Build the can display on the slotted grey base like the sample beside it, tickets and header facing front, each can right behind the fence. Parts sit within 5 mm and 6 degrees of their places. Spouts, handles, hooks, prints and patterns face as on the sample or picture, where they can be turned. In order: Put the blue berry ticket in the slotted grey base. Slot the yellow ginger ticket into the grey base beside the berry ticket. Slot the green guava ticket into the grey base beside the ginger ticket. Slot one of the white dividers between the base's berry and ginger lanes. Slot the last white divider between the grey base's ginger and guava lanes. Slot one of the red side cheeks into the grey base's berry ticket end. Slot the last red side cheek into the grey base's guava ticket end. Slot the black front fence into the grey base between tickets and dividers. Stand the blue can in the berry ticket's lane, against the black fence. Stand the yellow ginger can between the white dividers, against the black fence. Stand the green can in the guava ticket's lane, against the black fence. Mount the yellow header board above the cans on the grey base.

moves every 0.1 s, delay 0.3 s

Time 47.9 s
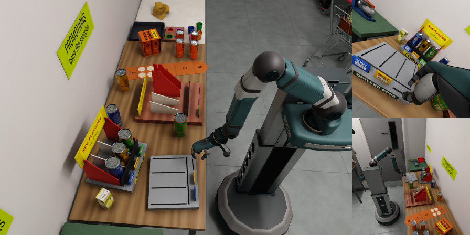C551 R525772409495600493401496511011t515529624i515565626m507544574e572634414

R501501503
hold
R500500501
hold
B494500500
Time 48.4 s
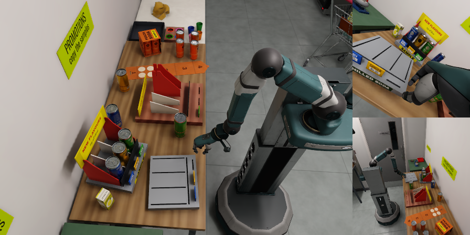C551 R527773415496600495401496514011t515529624i515565626m507544574e572635416

B483500500
B471500500
B460500500
B450500500
B441500501
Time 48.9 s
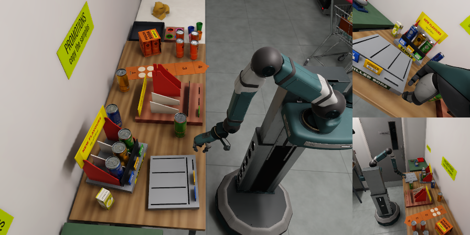C551 R527773418496600495401496514011t515529624i515565626m507544574e572635419

B436500501
B432500501
B430500500
B431500500
B435500500
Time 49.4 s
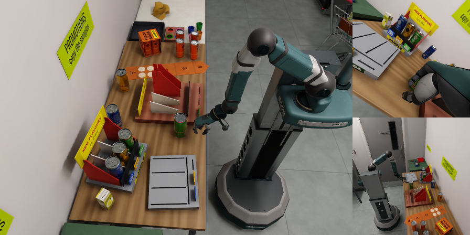C551 R528773447496600495401496514011t515529624i515565626m507544574e573635445

B441500500
B448500500
B457500500
B468500500
B480500500
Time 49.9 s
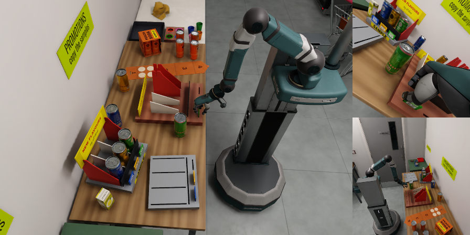C551 R530773481495600495401496514011t515529624i515565626m507544574e575635479

hold
hold
hold
hold
hold
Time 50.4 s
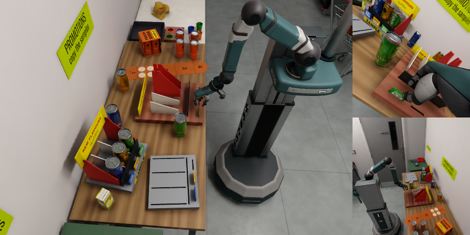C551 R530773492496600495401496514011t515529624i515565626m507544574e575635494

hold
hold
hold
hold
hold
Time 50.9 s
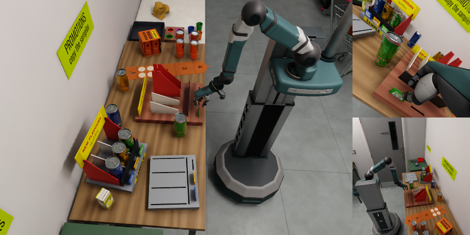C551 R530773492496600495401496514011t515529624i515565626m507544574e575635494

R500501503500500500500
R501502505501501499500
R501503505
R500504502
R500503500500500500500
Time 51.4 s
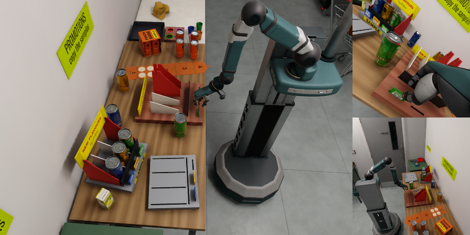C551 R530774493496600495401497514011t515529624i515565626m507544574e575635494

hold
hold
hold
R500507498
R499513495
R499519495
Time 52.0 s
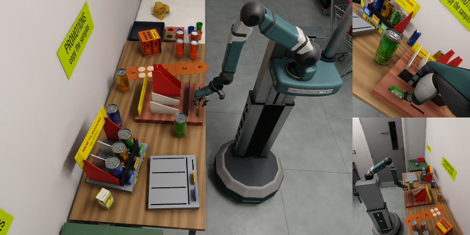C551 R530775494496600496401497514011t515529624i515565626m507544574e575636495

R499520497500500501500t500504500i500496500
R500518499t501504499i501495499
R500513500500500500500t500504500i500496500
R500507500t500503499i500496499
Rt500501500i500499500
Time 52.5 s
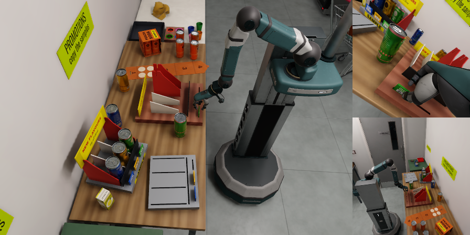C551 R530783492496600495401497514008t515530624i515563626m507544574e570644494

Rt500502499i500497499
Rt500502501i501497501
hold
Rt500502501i501496501
Rt499505500i500494500
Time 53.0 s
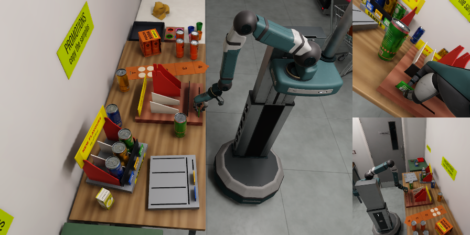C551 R530785492496600495401497514002t515534624i516559625m507544574e569646494

Rt500505500i500494499
Rt500505500i500497499
R501500500t501503499i501494498
Rt501507497i502490497m500500498
Rt501510496i502486495m500500497
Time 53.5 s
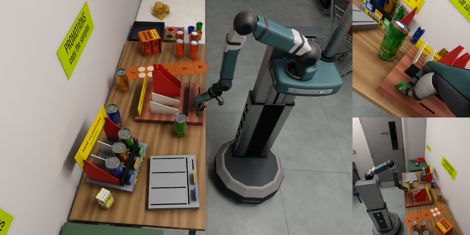C551 R530785492496600495401497514000t515538625i516555626m507544574e569646494

Rm500500497
Rm500500497
Rm500500497
Rm500500497
hold
Rm500500497
R501499500t501509497i502488496m500500497
